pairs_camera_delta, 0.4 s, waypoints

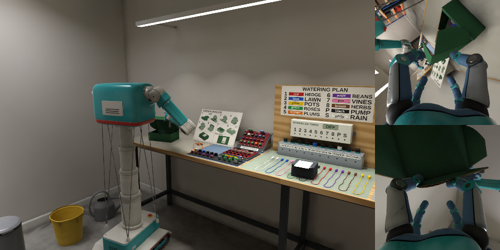R -166 -81 2358, -18 -9 98, -69 -70 -19, 68, tips 0 -44 123, 31 0 122, 0 38 123, -37 0 123. L -343 -117 2524, 51 65 -56, -46 76 45, 67, tips 0 40 123, 40 0 123, 0 -40 123, -40 0 123. Base. Camera 1454, -2 -98 -20

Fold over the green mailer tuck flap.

R: position x=+14 y=-15 z=+13 rotation rx=-23.5 ry=-3.0 rz=+12.1 grip=-1 thumb thumb_x=+0 thumb_y=+3 thumb_z=+0 index index_x=+8 index_y=+0 index_z=+1 middle middle_x=+0 middle_y=+2 middle_z=+0 ring ring_x=-2 ring_y=+0 ring_z=+0 | L: position x=+1 y=+1 z=+1 rotation rx=-0.1 ry=+0.0 rz=+0.0 grip=+1 thumb thumb_x=+0 thumb_y=+0 thumb_z=+0 index index_x=+0 index_y=+0 index_z=+0 middle middle_x=+0 middle_y=+0 middle_z=+0 ring ring_x=+0 ring_y=+0 ring_z=+0 | base forward=+0 left=+0 turn_left=+0.0
